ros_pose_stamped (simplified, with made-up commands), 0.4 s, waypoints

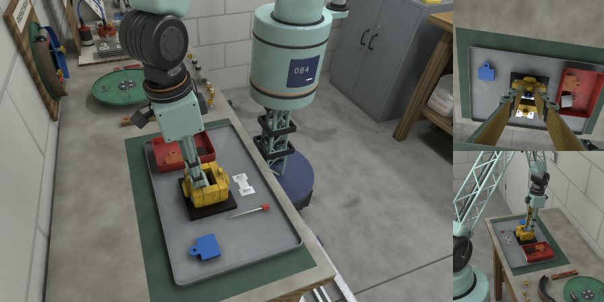R 524 -532 100, 0 14 -99, -100 0 0, 36. Base. Camera 1028 -633 637, -69 25 -68, 34 94 1
pose: {position: {x: 0.5243, y: -0.5322, z: 0.0996}, orientation: {x: -0.704, y: 0.706, z: 0.049, w: 0.050}}
gripper: {position: 0.0356}
base: {forward: 0.0000, left: 0.0000, turn_left: 0.000}

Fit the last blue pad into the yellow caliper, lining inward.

pose: {position: {x: 0.5497, y: -0.5432, z: 0.1298}, orientation: {x: -0.703, y: 0.706, z: 0.061, w: 0.062}}
base: {forward: -0.0001, left: 0.0000, turn_left: 0.000}
